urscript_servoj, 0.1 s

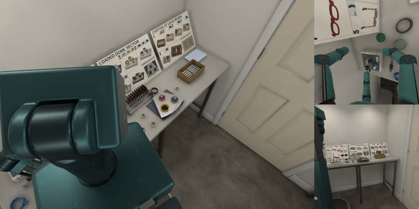R joints -51 25 117 -51 -95 -130, 470 284 197, 43 12 -90, -86 38 -36, 89, tips 0 -58 153, 45 26 153, -42 25 153. Torso joints 714. Base. Camera -91 -41 965, 48 -30 -82, -51 -86 2
servoj([-0.8840, 0.4364, 2.0421, -0.8869, -1.6596, -2.2719])
rq_move(101)
set_thumb([0.000, -0.058, 0.153])
set_index([0.045, 0.026, 0.153])
set_middle([-0.042, 0.025, 0.153])
set_torso([0.714])
set_base([0.000, 0.000, 0.0000])

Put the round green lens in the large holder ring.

servoj([-0.8345, 0.4461, 2.0463, -0.7957, -1.6745, -2.3838])
rq_move(134)
set_thumb([0.000, -0.050, 0.153])
set_index([0.035, 0.020, 0.147])
set_middle([-0.032, 0.019, 0.143])
set_base([0.000, 0.000, 0.0001])
